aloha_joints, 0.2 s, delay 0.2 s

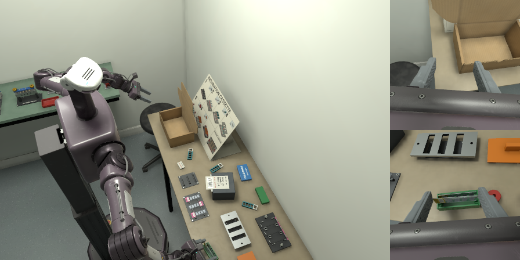R joints 46 105 -122 107 34 6 -98, 312 -495 921, 76 10 -64, 7 -99 -8, 75. L joints 106 124 -124 125 -31 1 -116, 409 399 1049, 72 -26 -64, -34 -94 0, 61. Torso joints 846. Base. Camera 42 -898 2236, 31 59 -75, 89 -46 0
[1.841, 2.162, -2.161, 2.190, -0.536, 0.015, -2.019, 0.56, 0.808, 1.825, -2.129, 1.870, 0.589, 0.112, -1.716, 0.68, 0.846, 0.000, 0.000, 0.000]

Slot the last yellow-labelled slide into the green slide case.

[1.842, 2.162, -2.161, 2.190, -0.536, 0.015, -2.019, 0.56, 0.801, 1.788, -2.151, 1.852, 0.625, 0.071, -1.738, 0.66, 0.846, 0.000, 0.000, 0.000]
